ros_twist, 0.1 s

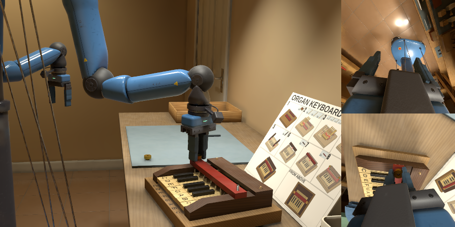R 188 -586 950, 0 0 -100, 97 -25 0, 23. L 345 216 985, 0 0 -100, 0 -100 0, 94. Base. Camera -713 -1117 1300, 80 56 -21, 58 -82 2

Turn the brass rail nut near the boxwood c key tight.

right_twist: {linear: {x: 0.008, y: -0.004, z: 0.000}, angular: {x: 0.00, y: 0.00, z: -0.32}}
right_gripper: {position: 0.018}
left_twist: {linear: {x: 0.000, y: 0.000, z: 0.000}, angular: {x: 0.00, y: 0.00, z: 0.00}}
left_gripper: {position: 0.094}
cmd_vel: {linear: {x: 0.000, y: 0.000}, angular: {z: 0.00}}
